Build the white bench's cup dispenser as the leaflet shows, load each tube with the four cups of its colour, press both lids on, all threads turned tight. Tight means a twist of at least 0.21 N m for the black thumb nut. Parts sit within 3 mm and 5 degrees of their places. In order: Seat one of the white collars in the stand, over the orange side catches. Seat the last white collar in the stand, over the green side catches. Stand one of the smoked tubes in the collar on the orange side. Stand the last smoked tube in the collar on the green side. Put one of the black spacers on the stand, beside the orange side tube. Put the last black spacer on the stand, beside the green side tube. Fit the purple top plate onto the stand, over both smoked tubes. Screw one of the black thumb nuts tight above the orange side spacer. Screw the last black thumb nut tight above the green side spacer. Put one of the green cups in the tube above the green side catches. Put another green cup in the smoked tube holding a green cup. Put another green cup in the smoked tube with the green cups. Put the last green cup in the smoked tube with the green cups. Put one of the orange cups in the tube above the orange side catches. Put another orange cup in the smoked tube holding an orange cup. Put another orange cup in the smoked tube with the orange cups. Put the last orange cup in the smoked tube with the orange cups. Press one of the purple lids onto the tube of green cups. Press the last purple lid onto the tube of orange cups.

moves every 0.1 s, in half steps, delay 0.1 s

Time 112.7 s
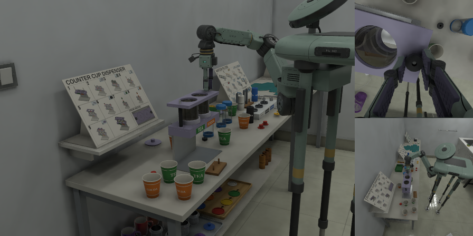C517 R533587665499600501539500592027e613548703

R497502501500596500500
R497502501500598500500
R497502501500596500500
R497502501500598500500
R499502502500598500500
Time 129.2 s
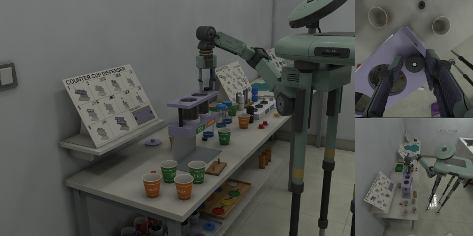C517 R533588665499600501596500529039e602564710

R498500499500388500500e500500500
R498500499500392500500e503494497
R500500500500390500500e505494498
R502498501500390500500e499504502
R500500500500388500500e497504501
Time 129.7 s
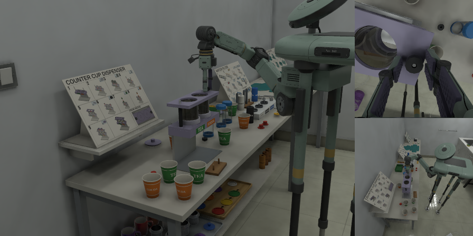C517 R533588665499600500517500598039e602564710

R500500500500390500500e500500500
R500500500500392500500e502500501
R500500500500392500500e500500500
R500500500500388500500e503496499
R500500500500390500500e497502501
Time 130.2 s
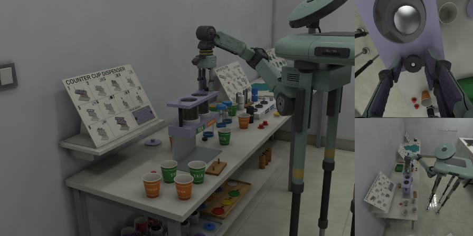C517 R533587665499600499426500567039e602564711

R500498500500390500500e496504500
R500500500500390500500e500500500
R500500500500392500500e503494497
R501500498500390500500e501496498
R500500500500392500500e498500499
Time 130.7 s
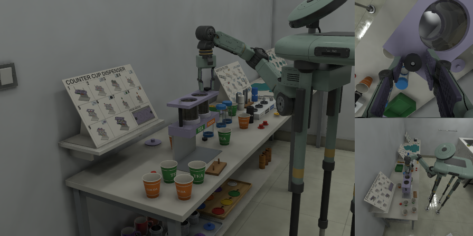C517 R533587665500600499404500473039e602564710

R500500500500390500500e496502500
R500500500500388500500e496502500
R500500500500390500500e496502500
R500500500500390500500e498500499
R500500500500390500500e493510501
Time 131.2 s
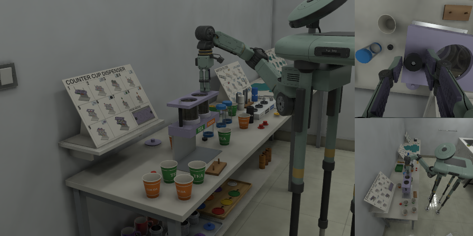C517 R533587665501600499471500404039e601564710

R500500500500398500500
R500500500500434500500e485520505
hold
R502500501500496500500
R500500500500500500471
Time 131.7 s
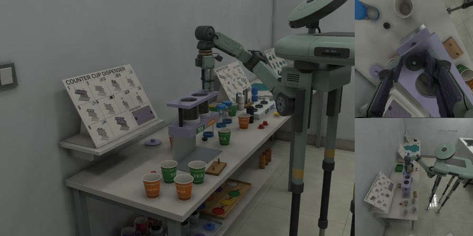C517 R533587665501600500539500408039e598568711

hold
hold
hold
hold
hold
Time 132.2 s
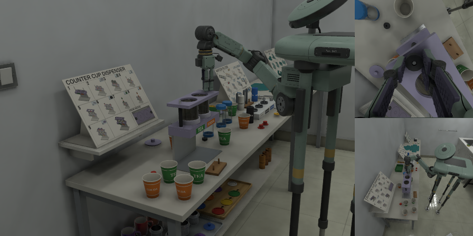C517 R533587665501600500539500408028e598568711

hold
hold
R502500501500544500500
R500500500500588500500
R500500500500608500500e539446484
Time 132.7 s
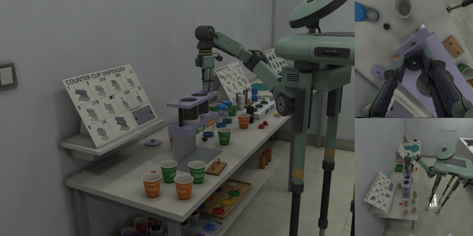C517 R533587665501600500528500404027e599566711

R501500498500610500500
R501500498500608500500e528462485
R501500498500608500500e514482493
R499500497500610500500e506492496
R499500497500608500500e500502500
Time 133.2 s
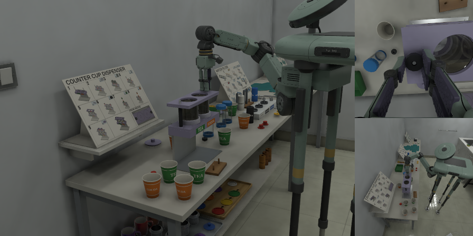C517 R533587666500600499434500425027e607556707

R499500497500610500500e497504501
R497500497500610500500e500500500
R497500497500608500500e500498500
R497500497500608500500e497502501
R496500498499612502500e497504503
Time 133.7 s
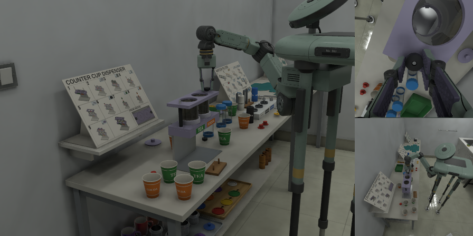C517 R533587666500600499401500514027e608555707

R494500498499612502500e498500499
R494500498499612502500e500500500
R494500500499612502500e497502501
R494500500499608502500e495504502
R494500500501610503500e498500499
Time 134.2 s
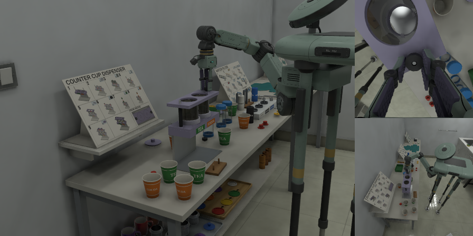C517 R534587665500600500459500591027e608555707

R494500500501610503500e499498497
R495500502501610503500e497502501
R495500502502610501500e496502500
R495500502502610501500e498498499
R495500502502610501500e499498497
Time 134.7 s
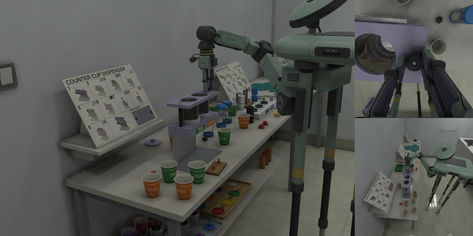C517 R533587665500600500556500583027e608556707

R497500503502608501500e496502500
R497500503502610501500e496504500
R498500504502610501500e502492496
R498500504502610501500e502492496
R498500504500602500512e508484492
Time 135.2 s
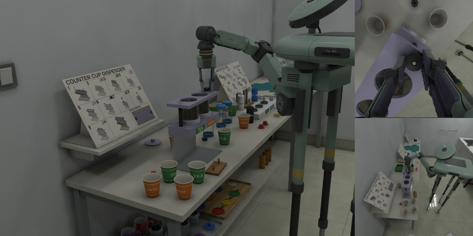C517 R533588665500600500600500497027e607555707

R499500502500566500500
hold
R500500500
R500500500501492498500
R500500500500456500500
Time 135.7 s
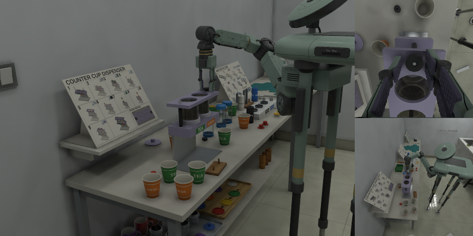C517 R533588665500600500587500451039e609552706

R500500500500416500500e472546521
R499500502500394500500
R498500499500392500500
R500500500500390500500e478530511
R500502500502390501500e494508504
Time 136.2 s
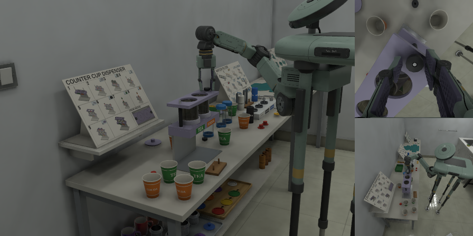C517 R533587665500600500598500518039e602562710

R500500500502390501500e502500501
R500500500500392500500e502500501
R500500500500390500500e502502501
R500500500500392500500e499504502
R500500500500392500500e500502500
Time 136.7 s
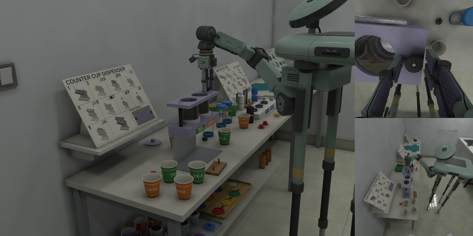C517 R533588665499600501537500593039e602564711

R500500500500392500500e504496500
R500500500500390500500e505492498
R500500500500390500500e497504501
R500500500500390500500e497504501
R500500500500390500500e500500500
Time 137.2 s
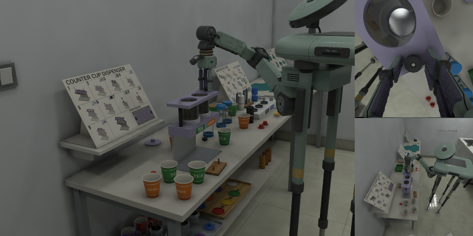C517 R533588665499600500443500582039e602564711

R500500500500392500500e500498500
R500500500500392500500e498500499
R500500500500390500500e498500499
R500500500500392500500e496502498
R500500500500392500500e496500498
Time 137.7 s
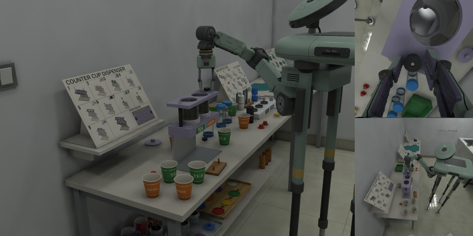C517 R533588665500600499400500506039e602564711

R500500500500398500500e503492497
R500500500500434500500e506488496
hold
hold
R500500500500500500471
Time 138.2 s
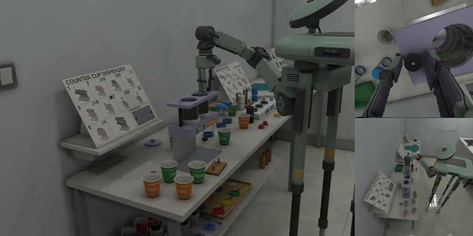C517 R533588665501600499425500434039e602563710

hold
hold
hold
hold
hold
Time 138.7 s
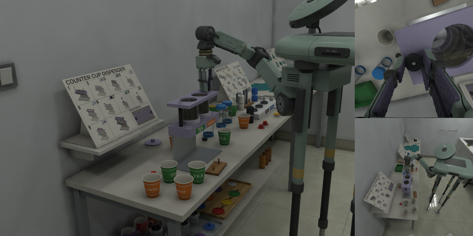C517 R533588665501600499425500434028e602563710

hold
hold
R499500497500546500500
R499500497500590500500
R499500497500608500500e529460486
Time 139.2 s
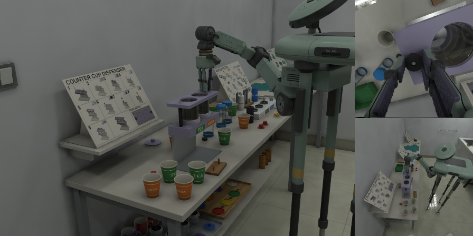C517 R533588665501600499418500443027e603562710

R499500497500608500500e520472489
R499500497500610500500e509488495
R497500497502612501500e497504501
R496500498500610500500e495508502
R496500498500610500500e503494497
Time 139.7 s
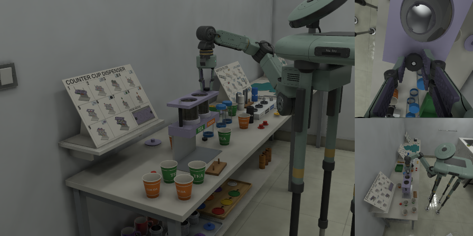C517 R533588665500600499408500538027e608556708

R496500498500610500500e503492497
R496500498500612500500e501496498
R496500498500610500500e499498497
R496500500499614502500e499496497
R496500500499612502500e496500500
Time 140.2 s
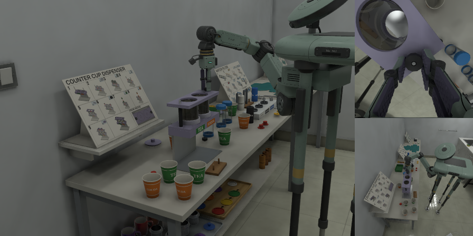C517 R534588665500600500482500598027e608555707

R496500500502614501500e496502500
R496500500502614501500e497498497
R496500500502612501500e499496497
R495500502502610501500e496498498
R495500502502614501500e496502500
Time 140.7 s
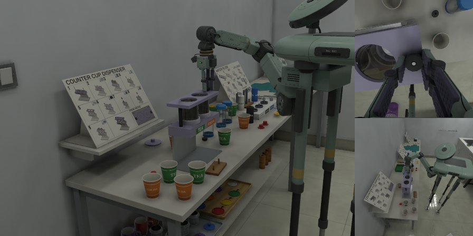C517 R533588665500600500573500568027e608555707

R497500503502614501500e498498499
R497500503502608501500e499496497
R497500503502582501500
R500500500500476500500e500500500
hold
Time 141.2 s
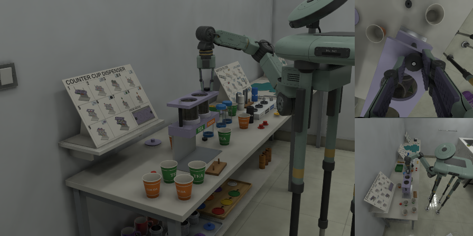C517 R533588665501600501599500484027e608554706

hold
hold
hold
R500500500500514500500
R500500500500530500500e500500500
